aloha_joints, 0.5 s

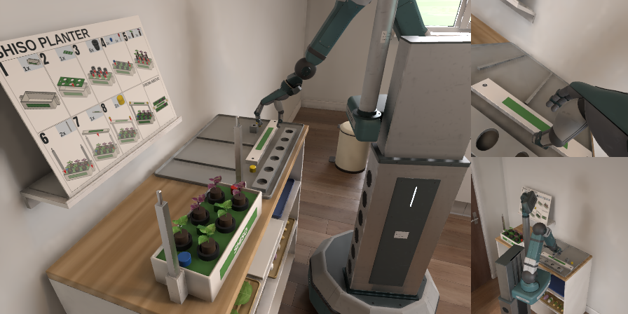R joints -91 22 128 -8 16, 30 495 945, -16 4 -99, 21 98 0, 57, tips 15 11 125, 21 83 126, 4 83 125. Torso joints 649. Base. Camera -1065 449 1438, 85 14 -51, 14 -99 -4
[-1.582, 0.380, 2.228, -0.133, 0.276, 0.59, 0.015, 0.011, 0.125, 0.021, 0.083, 0.126, 0.004, 0.083, 0.125, 0.649, 0.000, 0.000, 0.000]

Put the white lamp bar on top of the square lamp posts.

[-1.578, 0.476, 2.195, -0.197, 0.279, 0.60, 0.015, 0.011, 0.125, 0.021, 0.083, 0.126, 0.004, 0.083, 0.125, 0.649, 0.000, 0.000, 0.000]
